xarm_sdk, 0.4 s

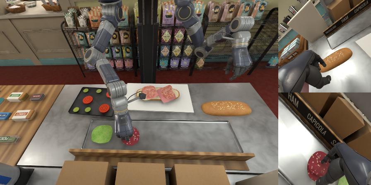R 679 -84 25, -4 0 -100, 97 24 -4, 37, tips 9 -4 124, 16 52 126, 6 44 74, -9 40 66, -21 39 59. L 403 426 156, 0 -1 -100, -100 -9 0, 18, tips 15 -24 124, 15 -69 125, 6 -43 74, -10 -40 66, -21 -39 60. Base. Camera 941 6 617, -67 -7 -74, -5 100 -5
right.set_servo_cartesian([679.3, -84.0, 25.4, -177.7, -0.3, 103.6])
right.set_gripper_position(329)
right.move_thumb(8.9, -4.2, 124.1)
right.move_index(16.5, 52.2, 125.8)
right.move_middle(6.3, 43.6, 74.0)
right.move_ring(-9.5, 40.2, 66.0)
right.move_little(-20.9, 39.1, 59.2)
left.set_servo_cartesian([402.7, 425.8, 155.7, 179.9, -0.3, -85.0])
left.set_gripper_position(155)
left.move_thumb(14.8, -23.8, 124.0)
left.move_index(15.2, -69.4, 125.1)
left.move_middle(6.2, -43.3, 74.0)
left.move_ring(-9.8, -40.5, 65.7)
left.move_little(-21.4, -38.8, 59.5)
base.move(0.0, 0.0, 0.0)

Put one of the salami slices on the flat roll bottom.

right.set_servo_cartesian([679.2, -83.8, 17.4, -177.3, -0.1, 103.6])
right.set_gripper_position(325)
right.move_thumb(8.8, -3.7, 123.8)
right.move_index(15.6, 56.9, 125.7)
right.move_middle(6.3, 43.7, 74.1)
right.move_ring(-9.5, 40.2, 66.1)
right.move_little(-21.5, 39.2, 58.7)
left.set_servo_cartesian([402.6, 425.8, 155.7, 179.9, -0.3, -85.0])
left.set_gripper_position(150)
left.move_thumb(14.8, -23.9, 124.0)
left.move_index(14.7, -69.7, 125.0)
left.move_middle(6.1, -43.5, 74.3)
left.move_ring(-9.8, -40.4, 65.4)
left.move_little(-20.9, -38.9, 59.7)
base.move(0.0, -0.1, 0.0)
